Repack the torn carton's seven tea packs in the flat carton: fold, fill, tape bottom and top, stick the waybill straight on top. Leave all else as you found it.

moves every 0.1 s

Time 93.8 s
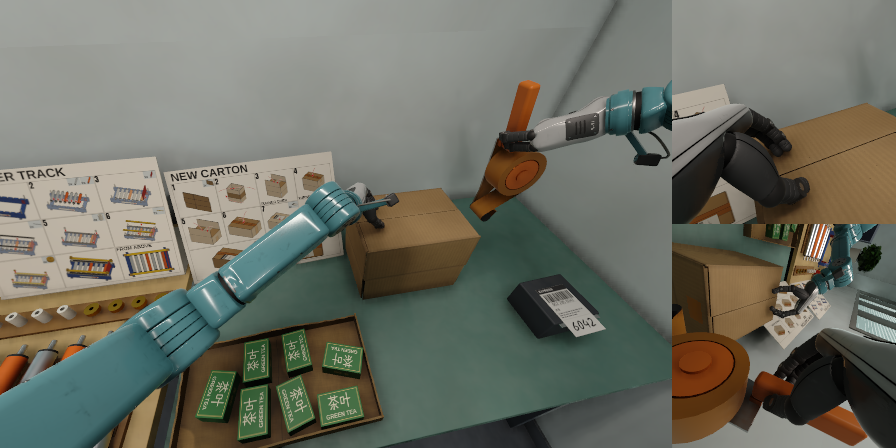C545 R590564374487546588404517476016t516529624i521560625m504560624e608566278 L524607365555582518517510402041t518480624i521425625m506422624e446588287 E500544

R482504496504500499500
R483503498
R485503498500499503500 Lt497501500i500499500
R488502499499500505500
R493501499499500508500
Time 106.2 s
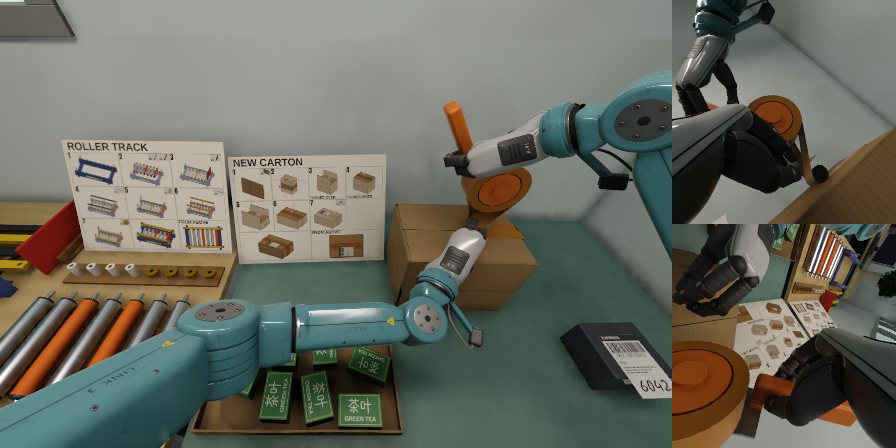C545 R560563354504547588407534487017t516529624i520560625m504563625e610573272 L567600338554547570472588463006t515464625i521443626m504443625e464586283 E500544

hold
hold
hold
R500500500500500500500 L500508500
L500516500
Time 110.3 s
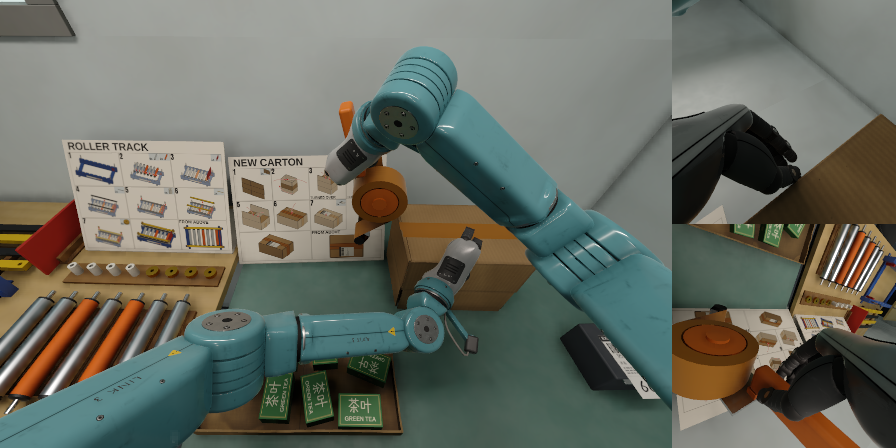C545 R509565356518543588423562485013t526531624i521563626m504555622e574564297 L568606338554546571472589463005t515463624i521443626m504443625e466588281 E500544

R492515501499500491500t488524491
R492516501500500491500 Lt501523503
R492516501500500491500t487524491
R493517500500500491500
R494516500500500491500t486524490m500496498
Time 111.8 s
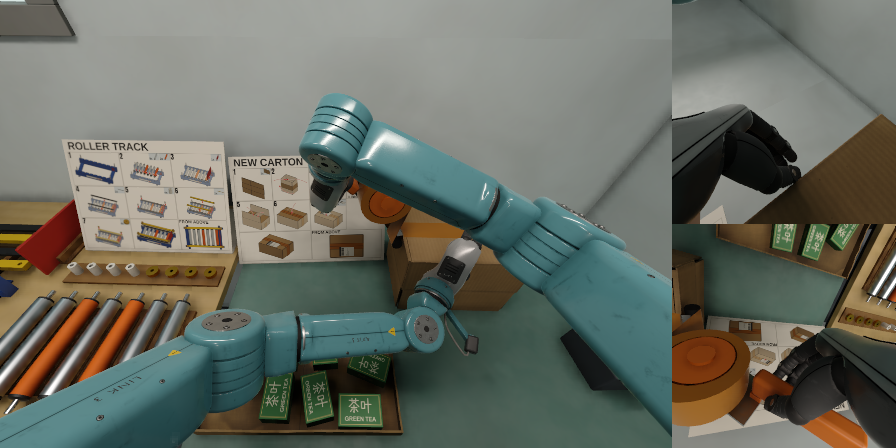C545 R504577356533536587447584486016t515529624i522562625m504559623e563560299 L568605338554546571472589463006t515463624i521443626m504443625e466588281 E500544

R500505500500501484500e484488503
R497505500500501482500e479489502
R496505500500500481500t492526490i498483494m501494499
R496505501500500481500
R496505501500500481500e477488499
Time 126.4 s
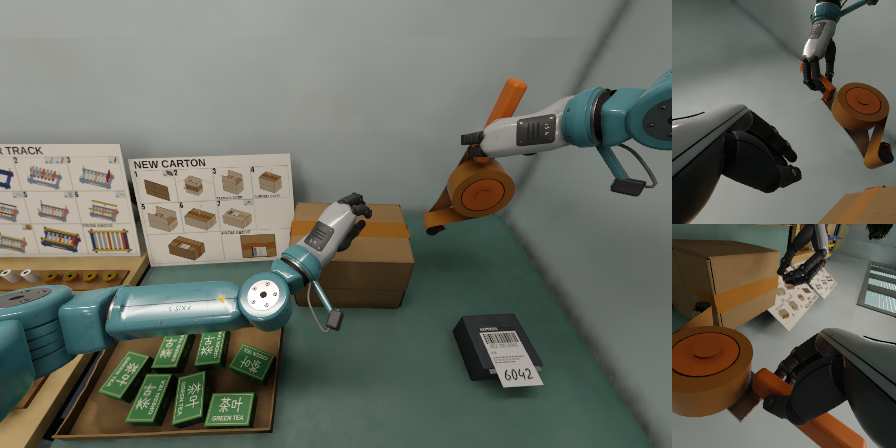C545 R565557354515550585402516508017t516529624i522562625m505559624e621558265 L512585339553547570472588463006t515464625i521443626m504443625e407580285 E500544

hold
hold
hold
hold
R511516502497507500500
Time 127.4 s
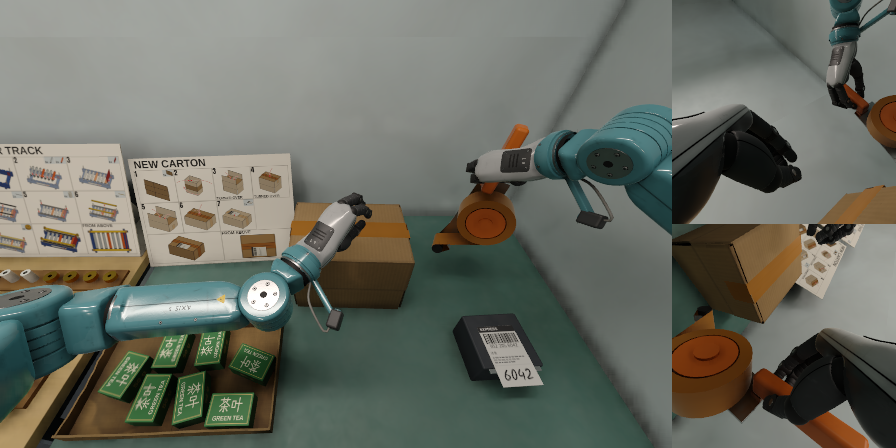C545 R577577357541564565410516541017t517529624i522562625m505558623e620563264 L512586339553547570472588463006t515464625i521443626m504443625e407580285 E500544

R513527508492524506500
R513526509493525506500
R513524508494525505500
R512520508495525506500
R512515508496525506500
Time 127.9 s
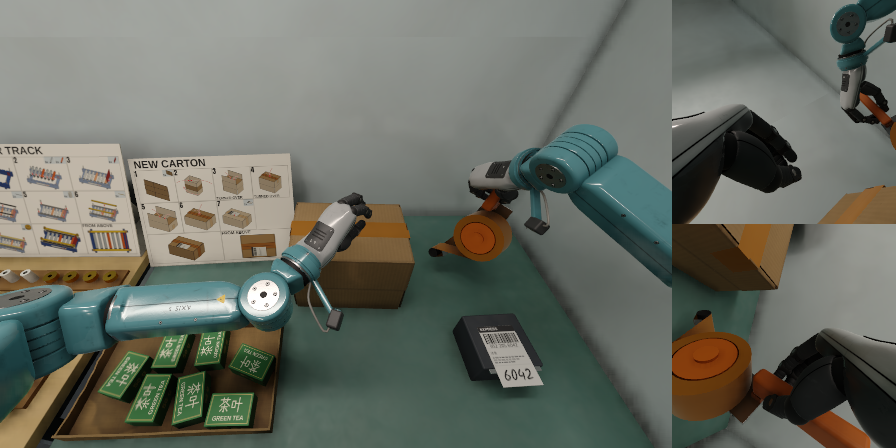C545 R584590360555575537433513573017t516529624i522562625m505558623e614569270 L512585339553547570472588463006t515464625i521443626m504443625e407580285 E500544

R512511508497525506500
R511508507498526506500
R511506507498526507500
R511505507499525506500
R510505507500525506500
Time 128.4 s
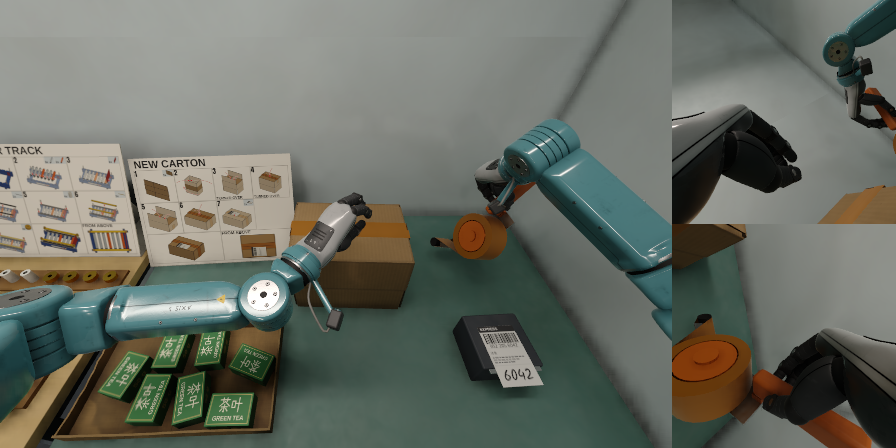C545 R591595363555583507472511596017t517529624i522562625m505558623e605572277 L512585339553547570472588463006t515464625i521443626m504443625e407580285 E500544

R509507506501525506500
R509507506501525506500
R509507505501525505500
R508508504502525505500
R507509503502523505500
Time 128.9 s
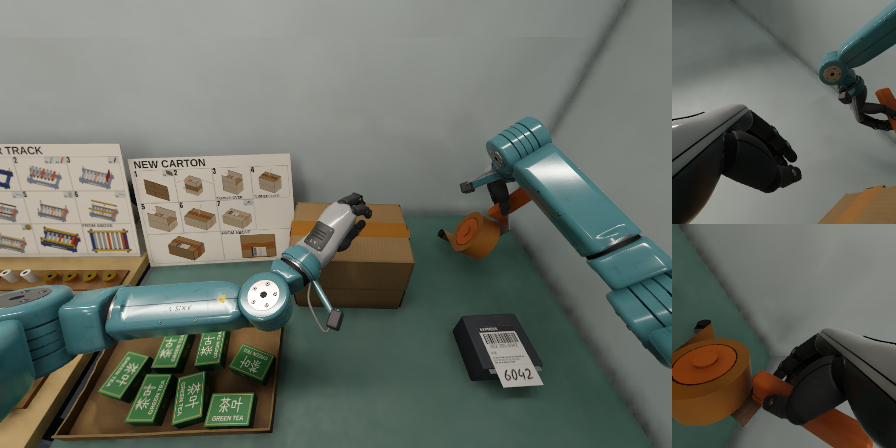C545 R596601365542589483522508597016t517529624i522562625m505558623e596573283 L512586339553547570472588463006t515464625i521443626m504443625e407580285 E500544

R506510503502521505500
R505511503503519504500
R503512502503517503500
R503513501503516503500
R504514500504515505500
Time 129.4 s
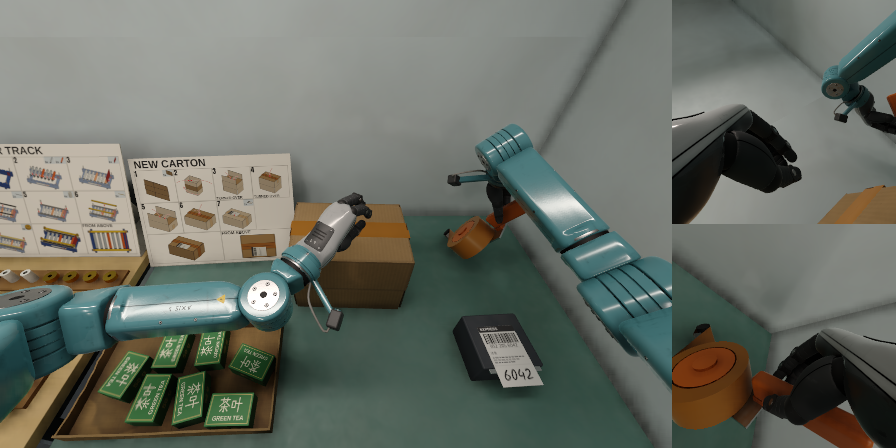C545 R598608366529593476553506585016t516529624i522562625m505558623e590573287 L512586339553547570472588463006t515464625i521443626m504443625e407580285 E500544

R505517498506510508500
R505518496508504510500t500526490i499484494m500491495
R504511497506501507500
R502505499502500503500
hold
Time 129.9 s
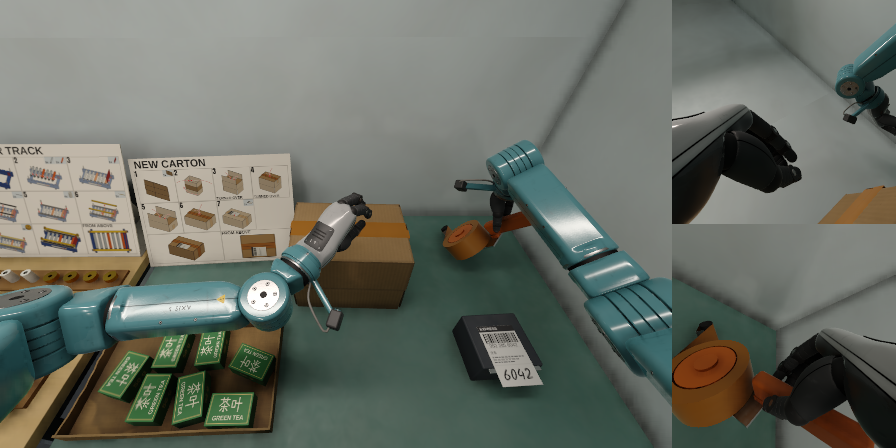C545 R599614365518597483558504581017t516528624i522561625m504558623e592578283 L512585339553547570472588463006t515464625i521443626m504443625e407580285 E500544

hold
R502507499502498508500e510502493
R504512498505497516500
R506514498506496519500
R505513498506496519500
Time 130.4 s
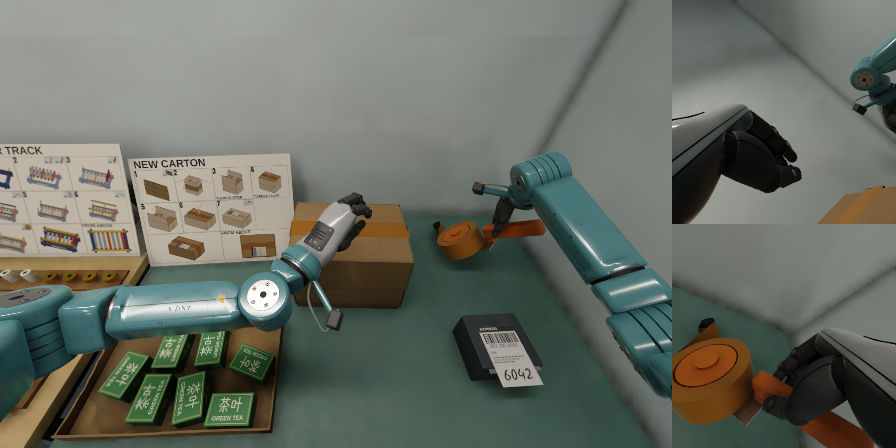C545 R600619365501599489554508584017t516527624i521561625m504558622e597580278 L512585339553547570472588463006t515464625i521443626m504443625e407580285 E500544

R505514498506496518500
R505516498507497518500
R504518499508497517500
R503521499509498516500
R501524499510499514500
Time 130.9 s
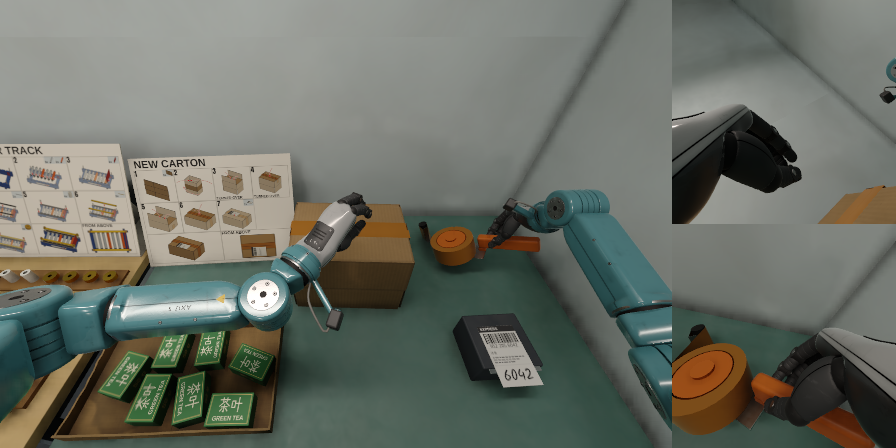C545 R601629365468594505545511589017t514528624i522560625m504558623e601586269 L512585339554547570472588463006t515464625i521443626m504443625e407580285 E500544

R500525500510500513500
R499525501510500513500t504528490i498487495
R498525502509500512500
R496525502509500511500
R496524503508500511500
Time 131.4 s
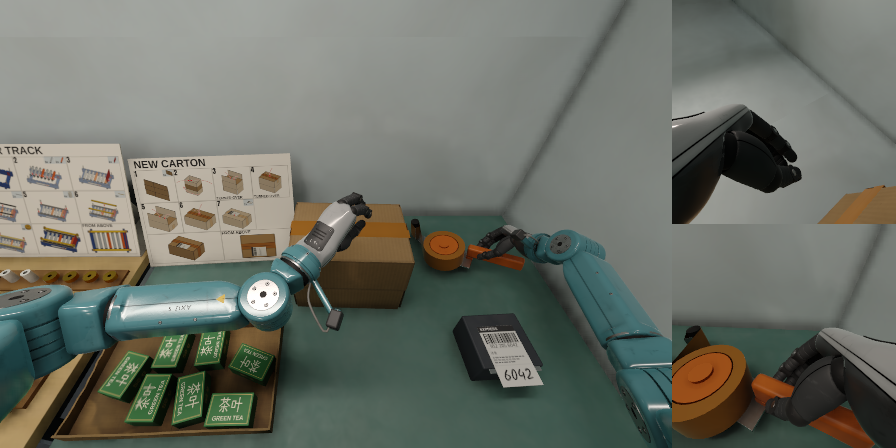C545 R599643366448583521543504590017t512528624i520560625m504559623e598593264 L512585339553547570472588463006t515464625i521443626m504443625e407580285 E500544

R496524503508500510500
R496522504508501509500t505521494i500490497m501493498
R497514502505501506500t502507498i500497499m500497499
R498505501t500499500i500500499m500500499
Rt499498500i500500499m500501499
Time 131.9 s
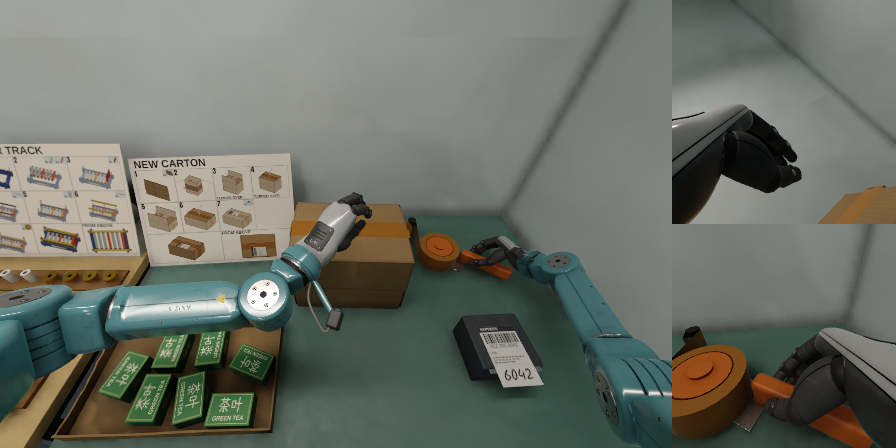C545 R598650368440574529544500590019t513526624i520562625m504560623e593594268 L512585339553547570472588463006t515464625i521443626m504443625e407580285 E500544

Rt499498500i500501500m500502500
Rt499498500i500502500m500502500
Rt500495500i500506501m500506501
Rt501494500i500509500m500509501
Rt502496500m500508502
Rt502499500i501505500m500506501
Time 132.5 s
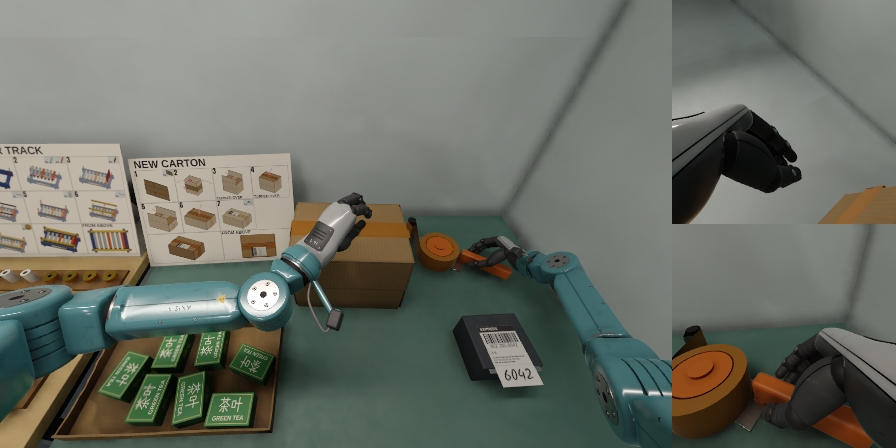C545 R597650368440574529544500590035t514520624i520571625m504570624e593594268 L512585339553547570472588463006t515464625i521443626m504443625e407580285 E500544

Rm500503501
Rt501501500
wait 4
R501501501
hold
hold
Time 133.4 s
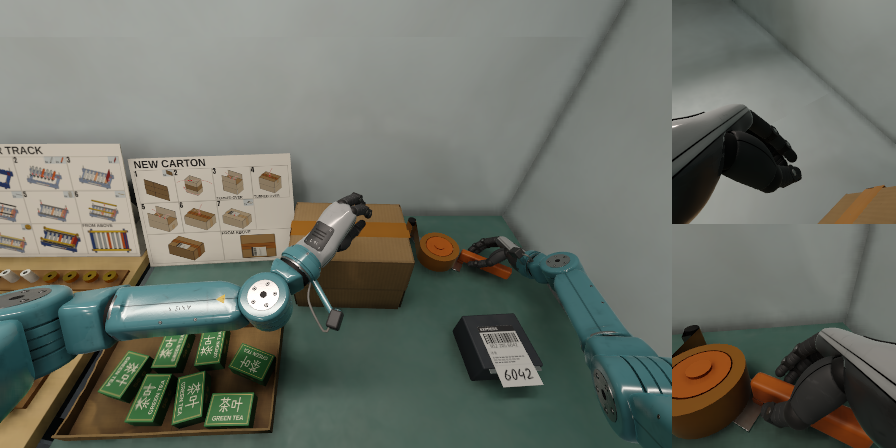C545 R598650368440574529544500590036t515521624i521572625m504572625e593594268 L512585339553547570472588463006t515464625i521443626m504443625e407580285 E500544

hold
R500485500
R500469500
R499462498
R496460496
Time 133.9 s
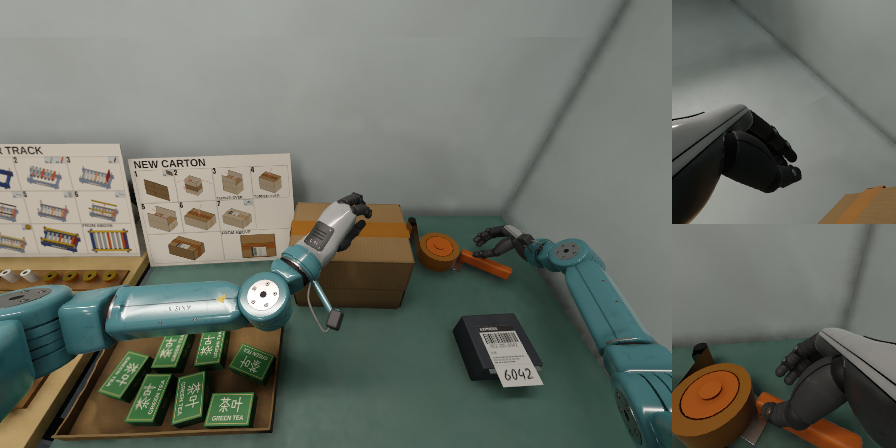C545 R597638368440575529544500590036t515521624i521572625m504572625e597594263 L512585339554547570472588463006t515464625i521443626m504443625e407580285 E500544

R492456492
R489451488
R487448486
R485448486
R484448486e515490493
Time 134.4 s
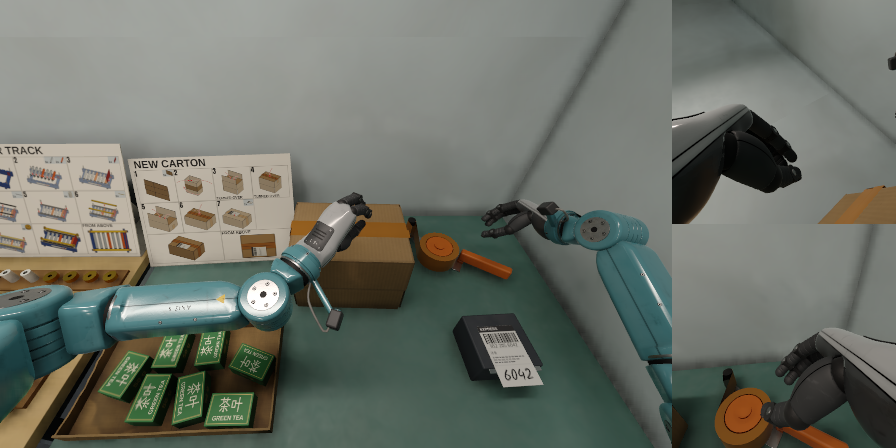C545 R591611361440575529544500590036t515521624i521572625m504572625e605594255 L512585339554547570472588463006t515464625i521443626m504443625e407580285 E500544

R486451486
R492468491
R497488497
hold
hold
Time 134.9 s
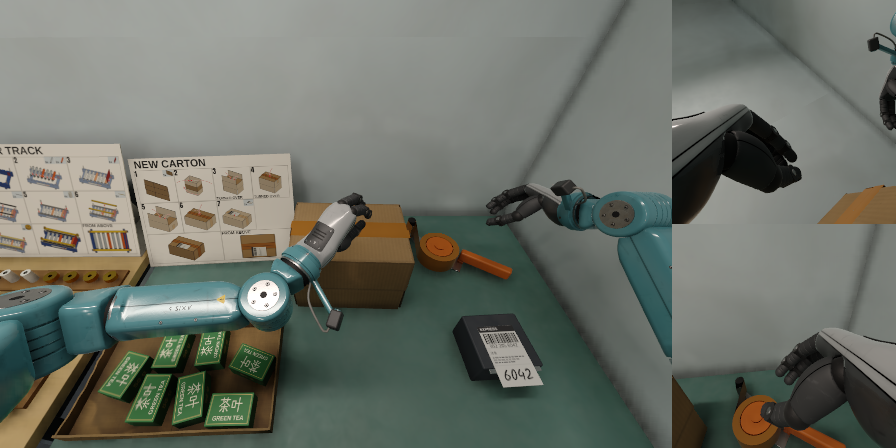C545 R588600358440575529544500590036t515521624i521572625m504572625e609591254 L512586339553547570472588463006t515464625i521443626m504443625e407580285 E500544

R490499498509495501500t500498500i500502500m500503500 L475500500t500502500i500497500m500498500
R480498496517490502500 L449500501t500508500i500492500m500492500e456488478
R475497494520488502500 L437500502t500513500i500487500m500487500e449483471
R476497495521489502500 L438501502t500515500i500485500m500487500e454482467
R476498496521489502500 L440502502m500490500e458482464
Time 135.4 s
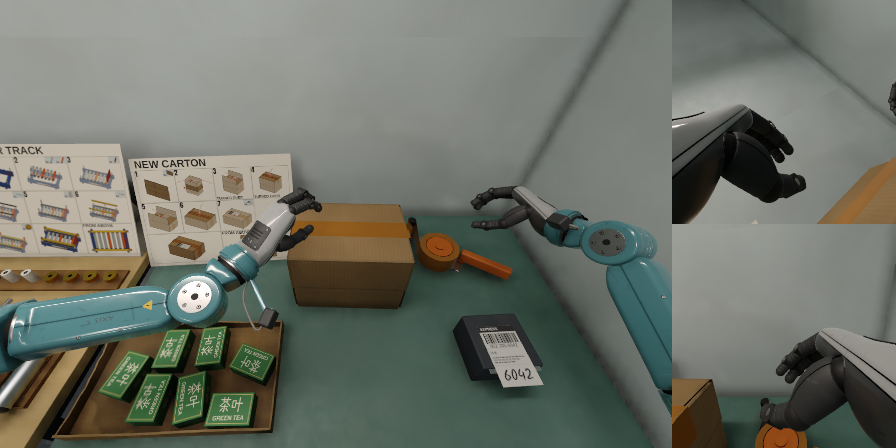C545 R577599357432562539528472592040t515519624i521574625m504575625e605597247 L485586340553547570472588463033t515477625i521429626m504430625e388574274 E500544

R477498496520489502500 L439501502e463480464
R477498496520489503500 L439501502e468479464
R477498496520489503500 L439501502m500499500e473478466
R477498496521489502500 L439501502e477476468
R477498496520490502500 L443501502
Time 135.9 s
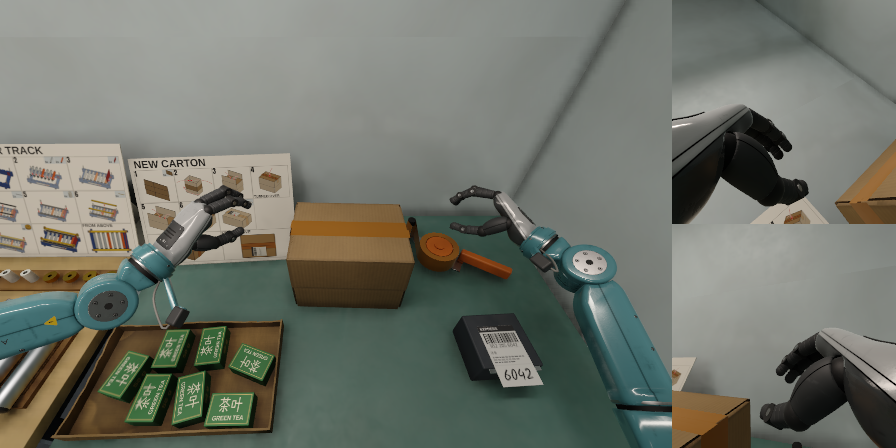C545 R565597355423546544513443581040t515519624i521574625m504575625e596604245 L456586341553547570471588463040t515481625i521426625m504426625e371562256 E500544

R485498498513494501500 L465500501
L488500500
hold
R501500500500499500500
hold
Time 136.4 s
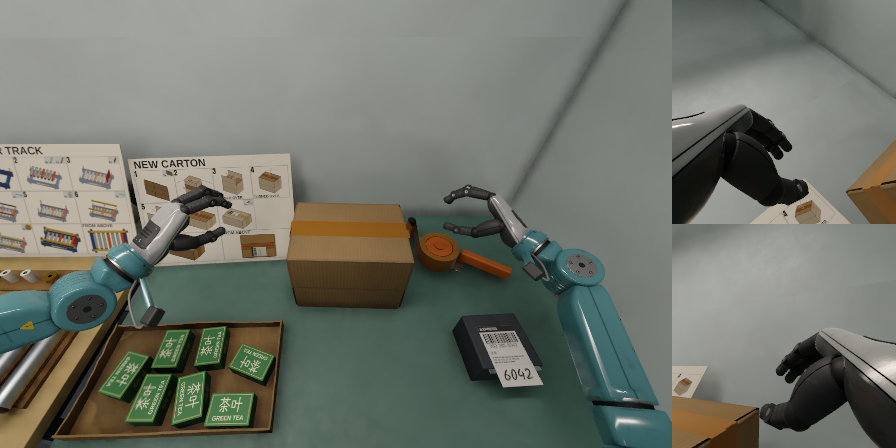C545 R561596355420540545509434575040t515519624i521574625m504575625e590607247 L447586342553547570471588463040t515481625i521426625m504426625e368558252 E500544

hold
hold
L500500501
L500500502499499500500
L499500504499498499500
L499501506498497498500
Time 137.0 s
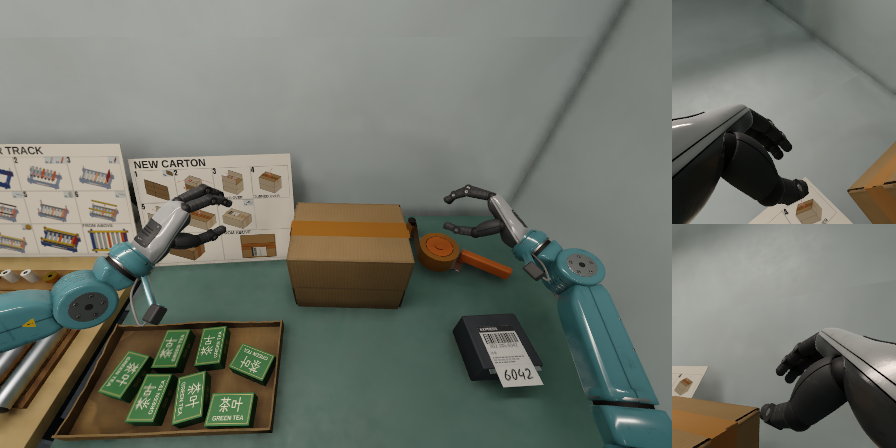C545 R561596355420540545509434575040t515519624i521574625m504575625e590607247 L447586343553547571473588461040t515481625i521426625m504426625e369559252 E500544

L498502509498497498500
L497503511497496498500
L497503512496495497500
L497504513495494496500
L497505514494493496500e504509504
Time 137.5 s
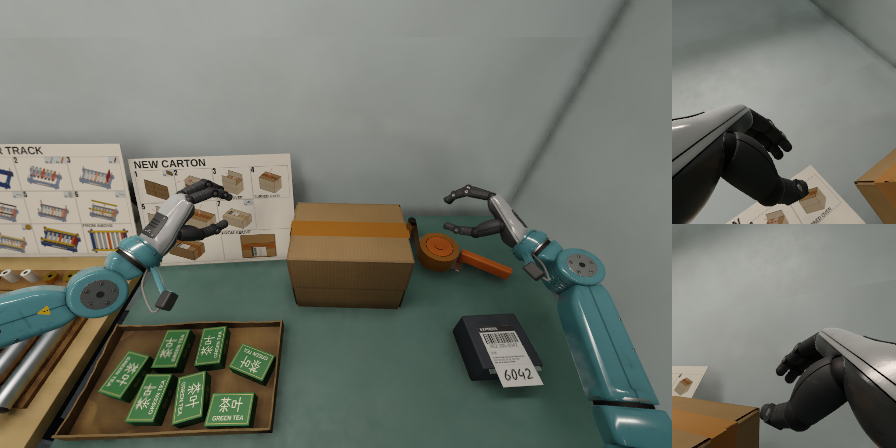C545 R561596355420540545509434575040t515519624i521574625m504575625e590607247 L445588349549550572482586453040t515481625i521426625m504426625e370561255 E500544

L497506515493493496500e505511505
L497507515492493495500e506510506
L499509515491494494500e507510507
L499510515490494493500e508512507
L500512514489494493500e508513506
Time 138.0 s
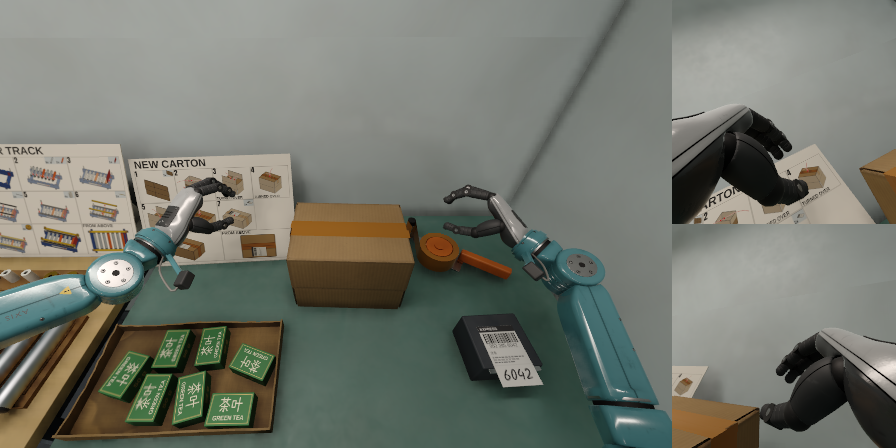C545 R561596355420540545509434575040t515519624i521574625m504575625e590607247 L444593358547556568497578437040t515481625i521425625m504426625e374567258 E500544

L502513513488494492500e508513506
L504514511487495491500e509514506
L506515509487496490500e510515506
L508515508486497489500e511515505
L510515507486499488500e512516505
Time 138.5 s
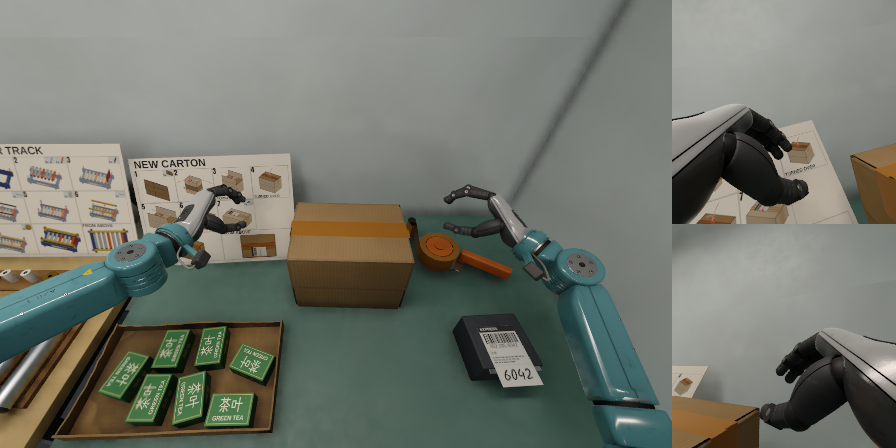C545 R561596355420540545509434575040t515519624i521574625m504575625e590607247 L448601362553563556514559420040t515481625i521425625m504426625e379575261 E500544

L512513505487500487500e512516504
L514512503487500486500e512516503
L514510502488501487500e512516502
L513509500489502488500e512516501
L511507500491503489500e512515499
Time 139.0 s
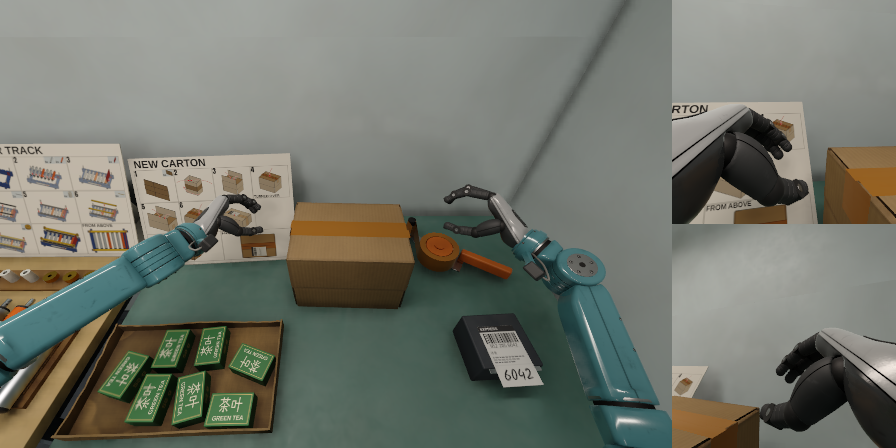C545 R561596355420540545509434575040t515519624i521574625m504575625e590607247 L455606363569560541523535409040t515481625i521425625m504426625e385583262 E500544

L510505499493504491500e511514499
L509505498495505494500e510512498
L507504497497506497500e509511498
L505502496499507499500e508510497
L503501496501507500500e507509496
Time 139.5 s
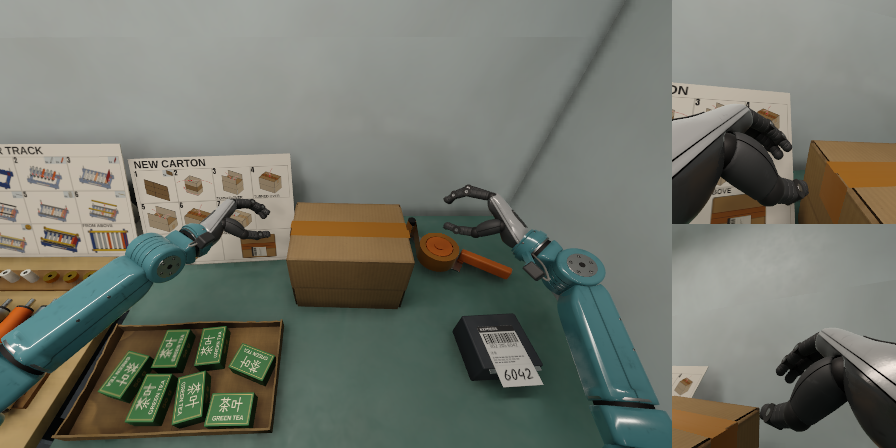C545 R561596355420540545509434575040t515519624i521574625m504575625e590607247 L460608361577557529516527405040t515481625i521425625m504426625e390590261 E500544

L502499496503507500500e506508496
L502498496505507501500e505507496
L502496496506507501500e504506497
L500495496507507500500e504506497
L499494497508506500500e504506496
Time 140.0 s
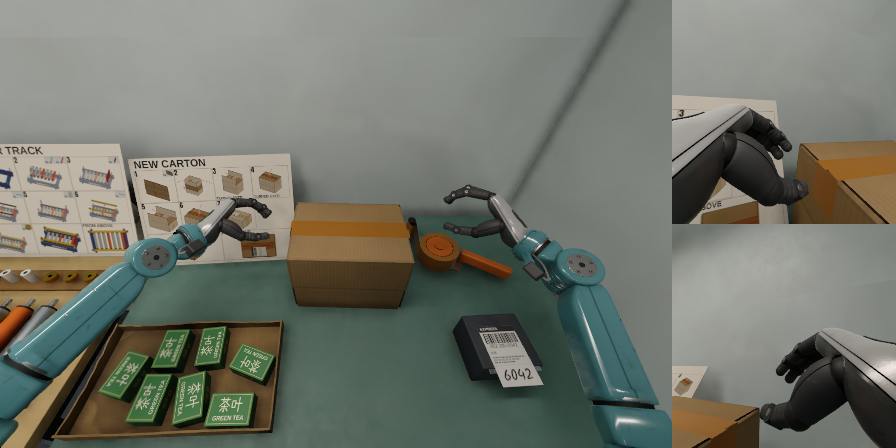C545 R561596355420540545509434575040t515519624i521574625m504575625e590607247 L460606359580554525504537407040t515481625i521425625m504426625e393593259 E500544

L499492498508505499500
L498492498508504499500
L497492499509503499500e504505496
L496492499509502499500e503504497
L495492500509501499500e503504497
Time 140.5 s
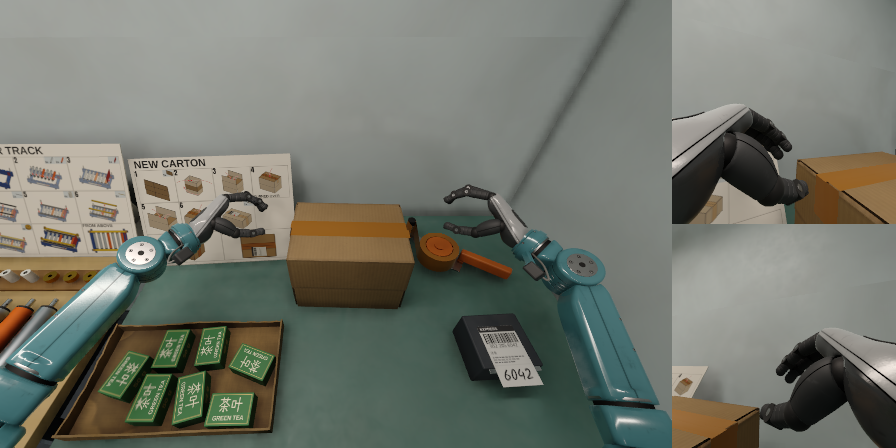C545 R561596355420540545509434575040t515519624i521574625m504575625e590607247 L459602358583549528500551414040t515481625i521425625m504426625e395596257 E500544

L495492500508500499500e503504497
L495492501508500499500e503503497
L495493501507500499500e503503498
L495494501506499499500e502503498
L496495500505499499500e502503498
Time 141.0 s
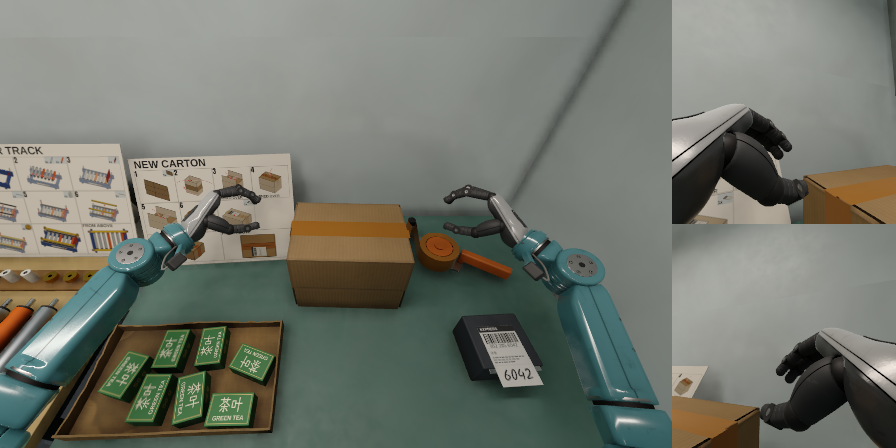C545 R561596355420540545509434575040t515519624i521574625m504575625e590607247 L456598359583543535501562421040t515481625i521425625m504426625e396597256 E500544

L496495500504499499500e502502498
L497496501504499499500e501501499
L498498501
hold
L499499500
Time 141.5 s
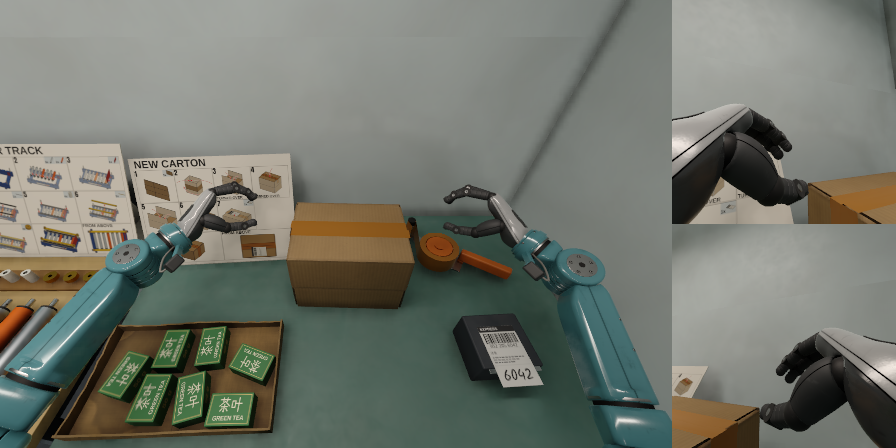C545 R561596355420540545509434575040t515519624i521574625m504575625e590607247 L455596359583540538503565424040t515481625i521425625m504426625e396598255 E500544

hold
hold
hold
R491521500 L509521500
R483541501 L517541499
R481547501 L519548499
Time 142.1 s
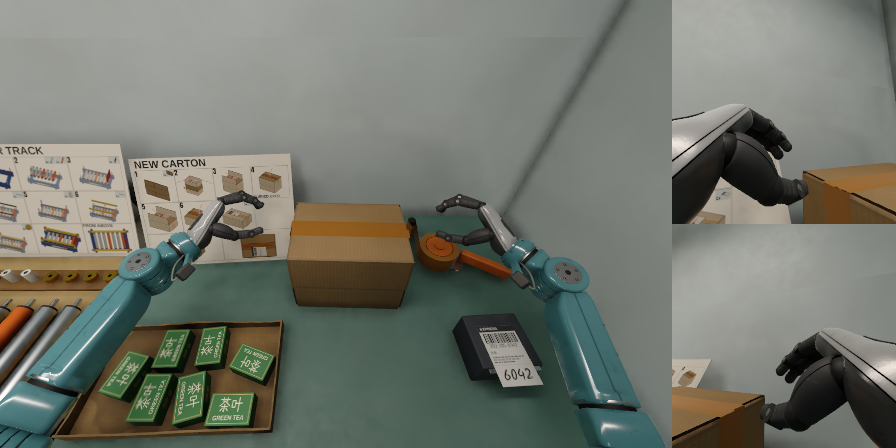C545 R558605355420540544509435575040t515519624i521574625m504575625e585609247 L458605359583540538503565424040t515481625i521425625m504426625e403603254 E500544

R483542501 L517543500
R485539500 L516539499
R487534500 L513534499
R492520500 L508521500500500500500e513504502
R497507500 Le503500502
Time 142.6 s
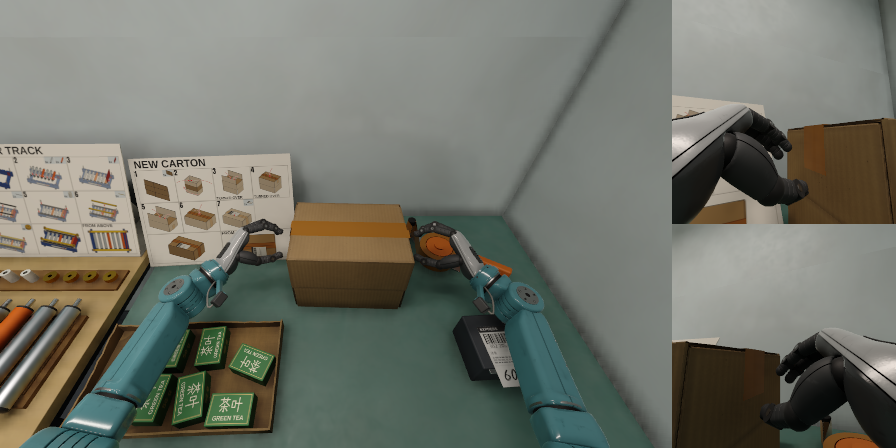C545 R550623355420539545509434575040t515519624i521574625m504575625e575611248 L465623358584540538503565424041t515481625i521425625m504426625e418609254 E500544

L500500500
hold
hold
Le505502499
Le511504499
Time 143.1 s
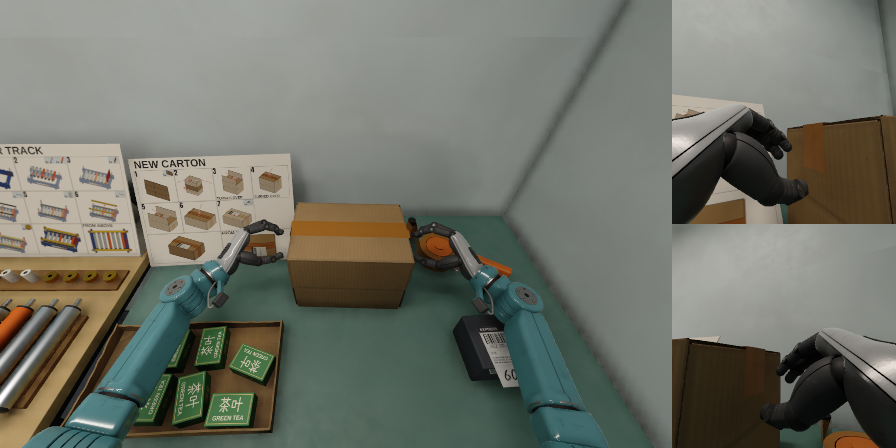C545 R551623355420540545509434575040t515519624i521574625m504575625e575611248 L465623359584540538503565424041t515481625i521425625m504426625e418609254 E500544

Le514505499
hold
hold
hold
R495504500500501500500e501500499 L507504501
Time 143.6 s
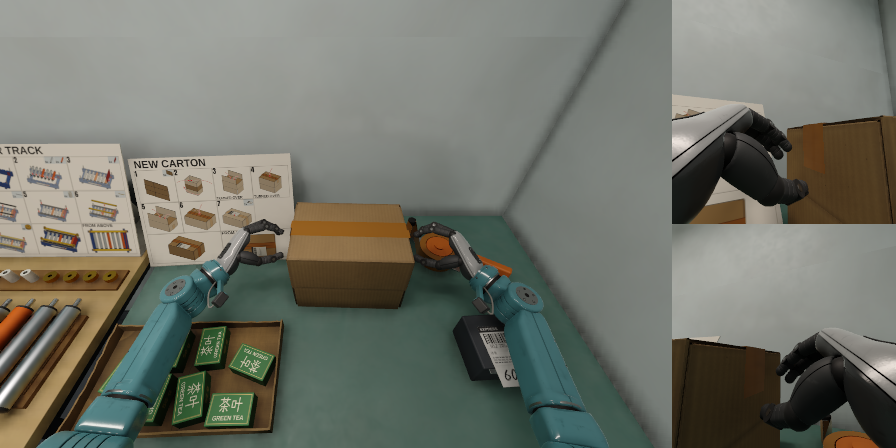C545 R551623355420540545509434575040t515519624i521574625m504575625e575611248 L465623359584540538503565424041t515481625i521425625m504426625e422610254 E500544

R489507501e501500498 L514507502
R487506501e499501499 L516506502500501500500
R488502500e496501499 L513502501
R488500500 L511500500
R490499500498500500500 L511498499499500500500
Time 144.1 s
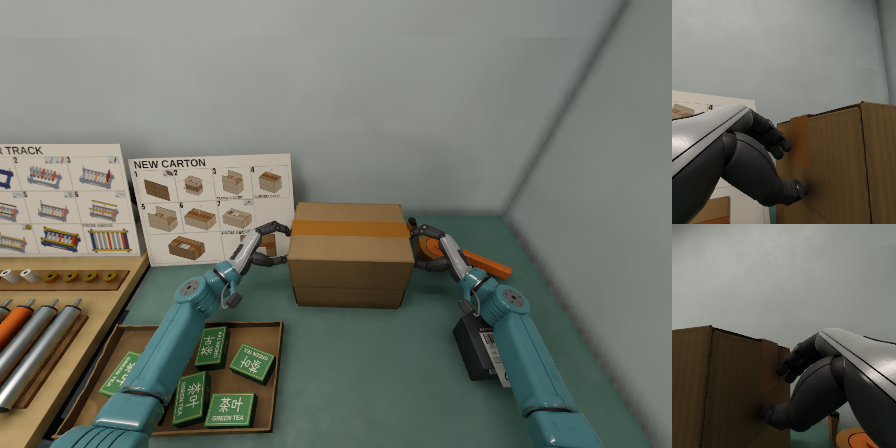C545 R546625356421540546510435575040t513520624i521574625m504575625e574612248 L471625359584540537503565424041t514481625i520425625m504426625e426611255 E500544

R491494498491497504500 L511493496491503497500
R492488496483494507500t503499500e521495499 L511487493482505494500i502501500
R493485495478492508500t505499501e528491502 L511485491478506493500t504500500
R494486494477493509500t506499501i502501501e530488505 L512486491477506492500
R493490494477493510500t507500501e527487507 L512490491477505492500t505500500
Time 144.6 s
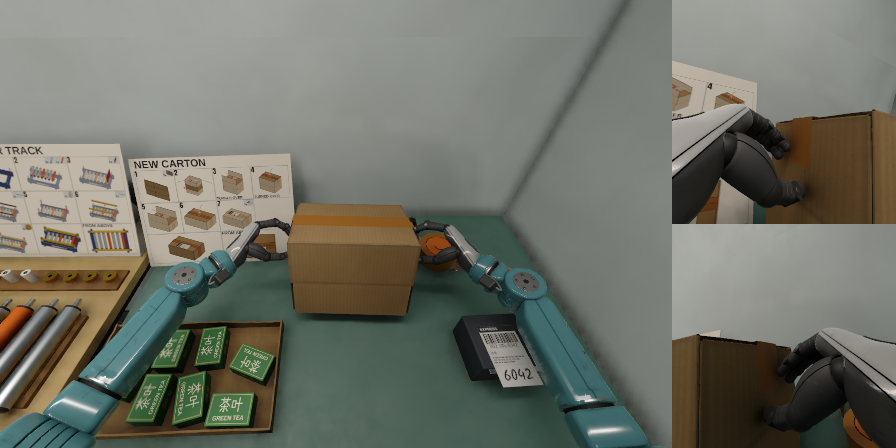C545 R546619353413541526510464593040t511519624i520573625m504575625e586608247 L473619356589541519503536407040t512480624i520425625m504426625e410606256 E500544

R493493494476494510500t508500501e522487508 L512493490476504491500t506501500i503501500e474482511
R492496494476495510500t509499501i502502501e517488508 L512496489476504490500t507501500e481484510
R492498493476496510500t510499501i502501501 L512498489476503490500i503502501e485485510
R492501493476497510500 L513502489476502490500t507501501
R492504493477498510500t510499500 L513504489477501490500t504500501i500500501
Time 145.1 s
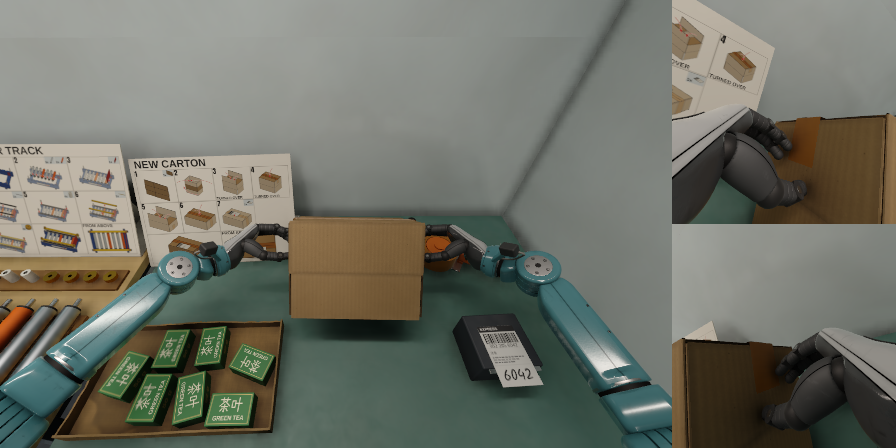C545 R548618349405531505507507599039t513520624i522574626m504575625e597601251 L473618351595530501504493400040t514480624i522425626m504426625e399596261 E500544

R491507493477499511500t510499500i501502500 L514507488477500490500t502500501i499500500
R491509492476499511500t510499500 L514509488476500490500i499501499
R491511492476500510500t510498501 L514510488476499490500t502500501
R491513492476502509500 L513512489477497490500
R491514491476503508500 L513514488477496491500
